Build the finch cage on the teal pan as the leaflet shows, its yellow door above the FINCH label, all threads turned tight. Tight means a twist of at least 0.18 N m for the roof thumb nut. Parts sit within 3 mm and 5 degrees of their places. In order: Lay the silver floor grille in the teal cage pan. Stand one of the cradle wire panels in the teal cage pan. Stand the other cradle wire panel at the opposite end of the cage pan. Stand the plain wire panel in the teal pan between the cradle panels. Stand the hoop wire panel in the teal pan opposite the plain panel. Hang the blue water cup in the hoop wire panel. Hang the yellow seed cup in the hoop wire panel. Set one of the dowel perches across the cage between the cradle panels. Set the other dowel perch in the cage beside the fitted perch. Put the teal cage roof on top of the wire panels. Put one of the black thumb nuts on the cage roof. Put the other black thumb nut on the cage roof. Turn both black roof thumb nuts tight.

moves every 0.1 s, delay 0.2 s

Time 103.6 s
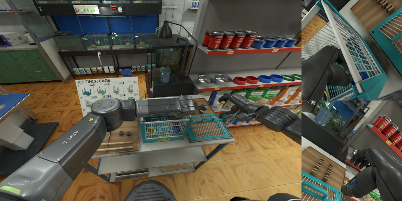C544 R604606349495588547490453588060t515509624i521584626m504584626r488584622l472587609e634565232 L537631336501597475512475404001t515461625i523444625m506446626r490458557l478459552e460572308 E495543

Li500497500m500495500r500500502
Li500499500m500496499r500502506l501502506
hold
Lm500500499r500500504l500500503
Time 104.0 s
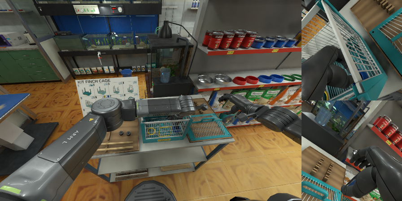C544 R604606349495588547490453588060t515509624i521584626m504584626r488584622l472587609e634565232 L537631336501597475512475404010t515465625i523440625m506440626r490458559l478459553e460571308 E495543

Lm500501500r500500502l500500502
Lr500500502
hold
Lr500500502l501500501
hold
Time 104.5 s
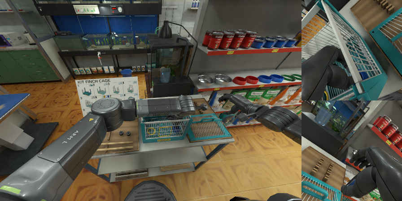C544 R604606349495588547490453588060t515509624i521584626m504584626r488584622l472587609e634565232 L537631336501597475512475404010t515466625i523441625m506441625r490460565l478461559e460571308 E495543

L500497497
L500496494
hold
L499497498
L499490501
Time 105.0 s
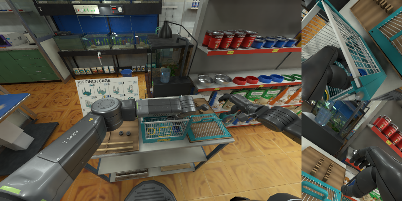C544 R604606349495588547490453588060t515509624i521584626m504584626r488584622l472587609e634565232 L537630334501597475512475404010t515466625i523441625m506441625r490459566l479461559e460571308 E495543

L499481503
L498474504
L498469503
L498460502e503475503
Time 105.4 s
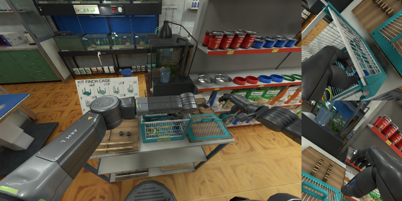C544 R604606349495588547490453588060t515509624i521584626m504584626r488584622l472587609e634565232 L537623335501597475512475404010t515466625i523441625m506441625r490459566l479461559e460568308 E495543

L499452500e503462503
Re500499500 L498448499e501454502
L495447498501501500500t500502499i500498500m500498500e497455499
L483454496503504499500t500503499i500497500m500497500e480458500
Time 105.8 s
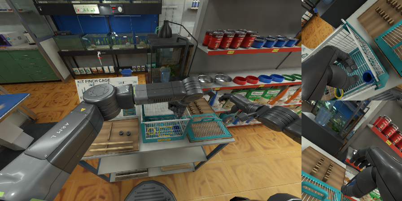C544 R604605349495588547490453588060t515509624i521584626m504584626r488584622l472587609e634565232 L536602336501597475512476404010t515466625i523441625m506441625r490459566l479461559e460554310 E495543

L468469493505508498500e464469502
L455483491508511498500e447481502
L447495489509513498500e439495500
L445500488509513497500e437509497
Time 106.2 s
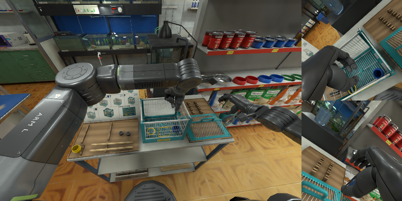C544 R603606349495588547490453588060t515509624i521584626m504584626r488584622l472587609e634565232 L525591334501599483501483401016t515469624i523438625m506438625r490459566l479461559e444540310 E495543

L445502488509513497500e435510491
L446502488509514498500
L445502488510514498500
L445502487510514498500
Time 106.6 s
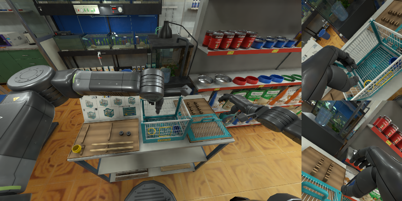C544 R604606349495588547490453588060t515509624i521584626m504584626r488584622l472587609e634565232 L503592330503600497482497402016t515469624i523438625m506438625r490459566l479461559e416543307 E495543

L444502487509513498500
L444502489509513498500e434512451
L444503491509513498500e437512441
L444506492508512498500e443514433
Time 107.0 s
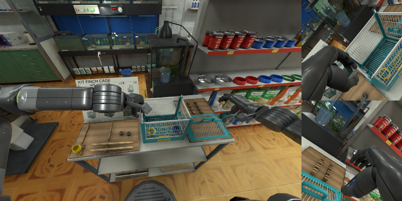C544 R604606349495588547490453588060t515509624i521584626m504584626r488584622l472587609e635565232 L480592326507599510463512408016t515469624i523438625m506438625r490459566l479461559e387549290 E495543

L445509493506511499500e452512429
R499499500 L447514492503510500500e464509432
L449517490500508501500
L450521489498506502500
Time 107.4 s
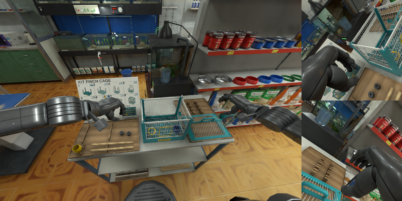C544 R604606349495588547490453588060t515509624i521584626m504584626r488584622l472587609e635565232 L458597323511598518448521417016t515469624i523438625m506438625r490459566l479461559e367554262 E495543

L451524489496505503500
L452525491496505503500
L452525492496505504500
L452525493496506504500
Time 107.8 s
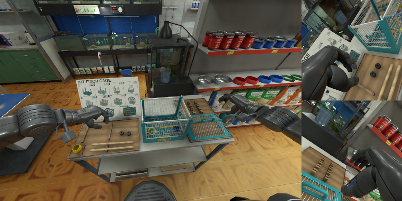C544 R604605349495588547490453588060t515509624i521584626m504584626r488584622l472587609e635565232 L437606318509599513441516421016t515469624i523438625m506438625r490459566l479461559e361556240 E495543

L453525493495506504500
L453525493495505504500
L453526493496505503500
L454527493496505503500
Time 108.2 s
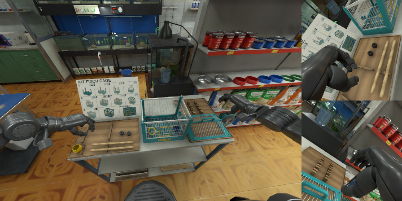C544 R604605349495588547490453588060t515509624i521584626m504584626r488584622l472587609e635565232 L414618314504600505434507425016t515469624i523438625m506438625r490459566l479461559e361556229 E495543

L456528493496505503500
L468530495497504503500
L480531497
L490527500
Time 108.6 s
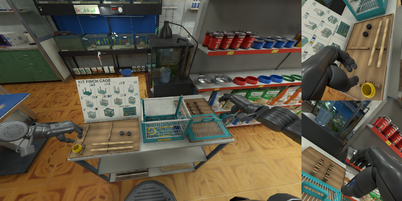C544 R604605349495588547490453588060t515509624i521584626m504584626r488584622l472587609e635565232 L399631312501600500430501429016t515469624i523438625m506438625r490459566l479461559e361556226 E495543

L496519501500501501500
L500510501
hold
hold
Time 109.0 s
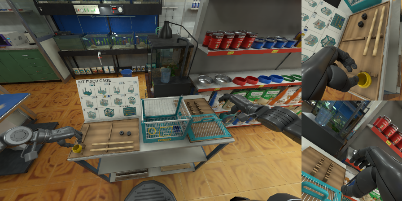C544 R604605349495588547490453588060t515509624i521584626m504584626r488584622l472587609e635565232 L397638312500600500429500430016t515469624i523438625m506438625r490459566l479461559e361557229 E495543

hold
hold
hold
L501500502
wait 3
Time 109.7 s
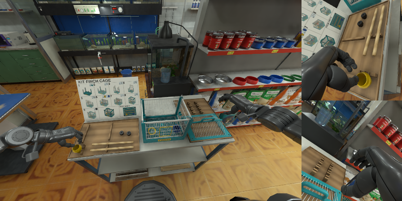C544 R604605349495588547490453588060t515509624i521584626m504584626r488584622l472587609e635565232 L397638312500600500429500430016t515469624i523438625m506438625r490459566l479461559e361557229 E495543

L500507500
L501514500
L501517500
L500515501
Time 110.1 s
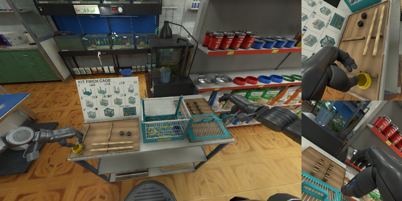C544 R604605349495588547490453588060t515509624i521584626m504584626r488584622l472587609e635565232 L397641312500600500429500430016t515469624i523438625m506438625r490459566l479461559e361558230 E495543

L500509501
hold
hold
Lt500498500i500503500m500503500
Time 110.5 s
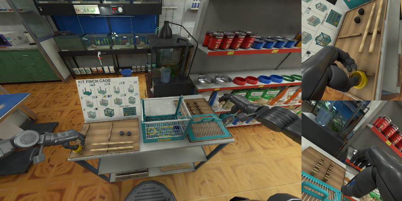C544 R604605349495588547490453588060t515509624i521584626m504584626r488584622l472587609e635565232 L397645312500600500429500430016t515469624i523438625m506438625r490459566l479461559e361559232 E495543

Lt500496500i500505500m500505500
hold
Lt500497501i500505500m500505500
Lt500497501i500505500m500505500
Lt500496500i500505500m500505500
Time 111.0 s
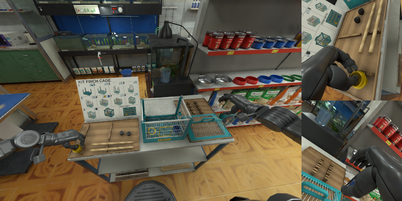C544 R604605349495588547490453588060t515509624i521584626m504584626r488584622l472587609e635565232 L397645312500600500429500430007t515465624i523443625m506443625r490459566l479461559e361559232 E495543

Lt500494500i500505500m500505500
Lt500494500
Lt500498499i500502499m500501499
Lt501494497i499503498m500503498r500500498l500500499
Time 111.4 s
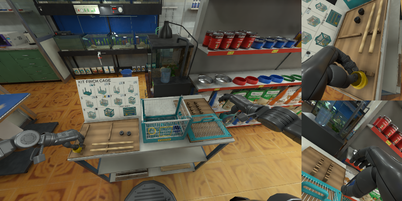C544 R604605349495588547490453588060t515509624i521584626m504584626r488584622l472587609e635565232 L397645312500600500429500430000t515462625i524448626m506448626r490459566l479461559e361559232 E495543

L500498500t501493496i499503498r500500497l500500497
L500490501t501492497i499504499m499504498
L500480501r500500497
L500470501r500500497l501499498
